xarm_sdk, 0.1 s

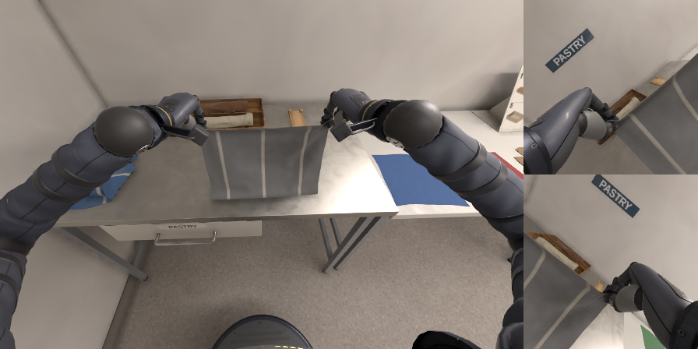R 562 -194 1136, 49 11 -87, 84 19 50, 0, tips 14 42 124, 22 50 126, 5 49 127, -12 47 122, -27 49 109. L 564 126 1134, 48 -12 -87, -84 21 -49, 0, tips 13 -39 124, 21 -49 125, 5 -50 126, -12 -47 122, -28 -49 109. Base. Head -3 49. Camera 128 -4 1438, 66 -3 -75, -5 -100 0
right.set_servo_cartesian([561.5, -194.1, 1136.2, 149.9, 0.1, 102.4])
right.set_gripper_position(0)
right.move_thumb(14.4, 42.5, 124.3)
right.move_index(21.6, 50.3, 125.6)
right.move_middle(5.4, 48.7, 126.7)
right.move_ring(-12.4, 47.3, 121.8)
right.move_little(-27.2, 49.0, 109.2)
left.set_servo_cartesian([563.9, 126.4, 1134.4, -150.4, 0.0, -104.0])
left.set_gripper_position(0)
left.move_thumb(13.4, -39.0, 124.2)
left.move_index(20.9, -48.8, 125.1)
left.move_middle(5.1, -49.8, 126.1)
left.move_ring(-12.5, -46.8, 122.0)
left.move_little(-28.0, -49.1, 109.3)
base.move(0.0, 0.0, 0.0)
head.move(-3.0, 48.8)

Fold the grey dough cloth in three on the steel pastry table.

right.set_servo_cartesian([577.7, -195.2, 1118.1, 150.0, 0.6, 101.4])
right.move_thumb(19.0, 72.0, 110.1)
right.move_index(19.1, 31.0, 116.9)
right.move_middle(4.7, 38.0, 120.5)
right.move_ring(-12.4, 47.4, 121.9)
right.move_little(-27.2, 48.9, 109.2)
left.set_servo_cartesian([580.2, 125.6, 1117.3, -149.9, 0.1, -103.5])
left.move_thumb(18.6, -68.8, 110.2)
left.move_index(19.0, -30.9, 117.1)
left.move_middle(5.0, -40.1, 120.6)
left.move_little(-27.9, -49.1, 109.3)
base.move(0.1, 0.0, 0.0)
